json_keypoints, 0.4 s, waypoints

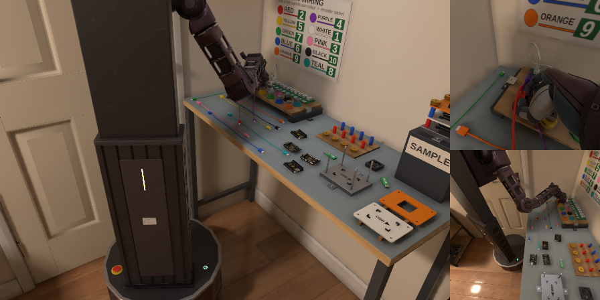R 449 -426 875, 45 29 -84, 53 -85 -1, 3, tips 16 29 90, 16 50 92, 6 38 52, -9 37 46, -18 36 42. Base. Camera -1053 -221 1446, 85 -4 -53, -4 -100 1
{"arm": {"points": [395.1, -461.1, 975.9, 442.9, -416.5, 874.7, 455.0, -435.7, 874.4], "thumb": [15.6, 28.5, 90.3], "index": [15.9, 49.6, 92.2], "middle": [5.6, 38.1, 52.1], "ring": [-8.8, 36.7, 46.4], "little": [-18.4, 35.6, 42.5]}, "base": [0.0, 0.0, 0.000]}

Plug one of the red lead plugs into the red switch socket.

{"arm": {"points": [396.1, -460.3, 972.8, 444.3, -416.7, 871.4, 454.9, -433.6, 871.1], "thumb": [17.1, 47.6, 79.2], "index": [18.9, 30.6, 79.3], "middle": [5.6, 37.4, 52.9], "ring": [-8.9, 36.9, 46.0], "little": [-17.9, 35.1, 42.9]}}
